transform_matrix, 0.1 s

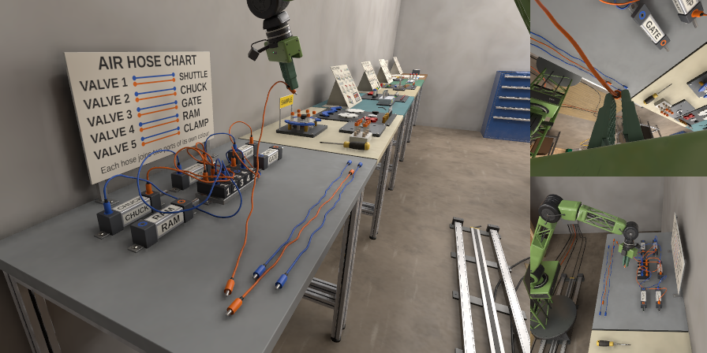R 810 -165 263, -20 -27 -94, 80 -60 0, 11. Base. Camera 472 704 371, 41 -83 -37, -90 -44 1
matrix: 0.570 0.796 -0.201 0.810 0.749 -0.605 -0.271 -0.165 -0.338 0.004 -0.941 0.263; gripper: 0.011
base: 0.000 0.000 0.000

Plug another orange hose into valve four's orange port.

matrix: 0.676 0.721 -0.151 0.843 0.704 -0.692 -0.157 -0.133 -0.217 0.000 -0.976 0.286; gripper: 0.000
